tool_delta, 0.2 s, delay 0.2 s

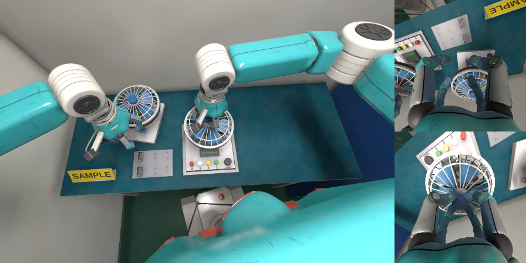R 28 496 246, 0 100 0, -34 0 94, 22, tips 0 -17 123, 17 0 123, 0 19 122, -18 0 122. L -209 472 184, 0 100 1, -85 1 -53, 49, tips 0 31 123, 31 0 123, 0 -31 123, -31 0 123. Base. Camera 694, -2 93 38, 100 2 0

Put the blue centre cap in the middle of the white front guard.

R500500510500500500485t500520488i472500482m499472483r526500483 L500500500500500500501t500500500i500500500m500500500r500500500 B500500500
